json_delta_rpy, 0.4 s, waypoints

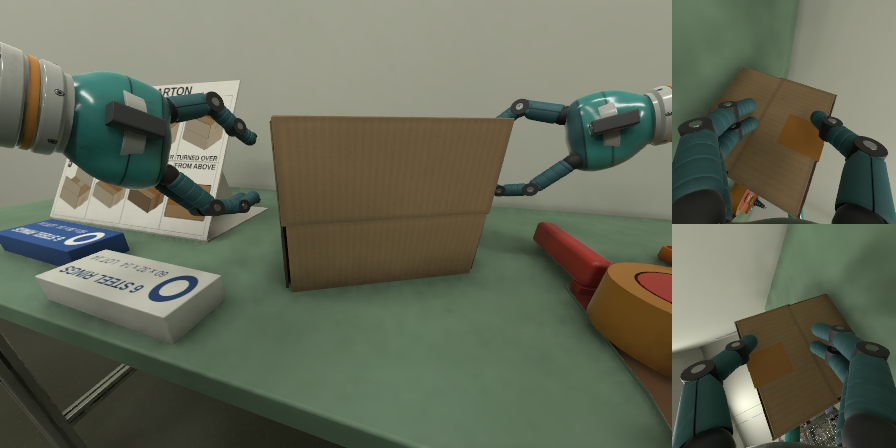R 516 -289 137, 67 66 -35, -37 -11 -92, 60, tips 0 -39 145, 12 38 146, -12 38 147. L 500 62 134, 71 -61 -35, 38 -9 92, 59, tips 0 39 145, 12 -38 146, -12 -38 146. Base. Head -8 22. Camera 197 -13 174, 92 -13 -37, -14 -99 0

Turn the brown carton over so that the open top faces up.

{"right": {"position": {"x": -1.0, "y": 0.2, "z": 2.8}, "grip": 0.48, "thumb": {"thumb_x": 0.0, "thumb_y": -0.9, "thumb_z": 0.0}, "index": {"index_x": 0.0, "index_y": 0.1, "index_z": -0.1}, "middle": {"middle_x": 0.0, "middle_y": 0.3, "middle_z": 0.0}}, "left": {"position": {"x": 0.2, "y": 0.9, "z": 0.7}, "rotation": {"roll": 0.0, "pitch": 0.1, "yaw": 0.0}, "thumb": {"thumb_x": 0.0, "thumb_y": 0.1, "thumb_z": 0.0}, "index": {"index_x": 0.0, "index_y": -0.3, "index_z": 0.0}}, "base": {"forward": -0.1, "left": 0.0, "turn_left": 0.0}}
